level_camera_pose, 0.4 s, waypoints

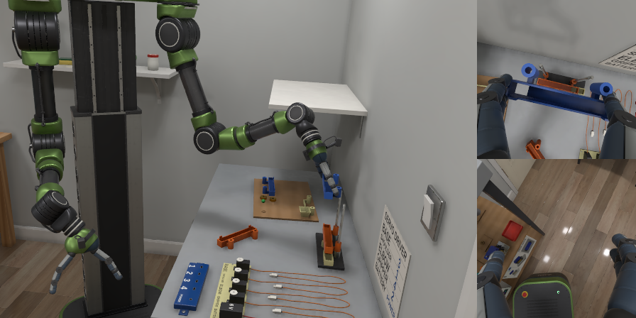R -381 747 1024, 21 87 -45, -90 0 -43, 126, tips 0 -88 137, 12 87 139, -12 87 139. L 324 517 1299, 47 88 0, 1 -1 -100, 126, tips 0 80 142, 12 -74 146, -12 -78 144. Base. Camera 1556, 2 33 94, 100 -5 0
R405687506521587455410500457126t500500500i500500500m500500500 L581629575547588500501499400126t500500500i500500500m500500500 B500500500

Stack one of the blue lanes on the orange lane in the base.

Rm500501499 L587634573542591500502499400125t500477508i500518505m500519506
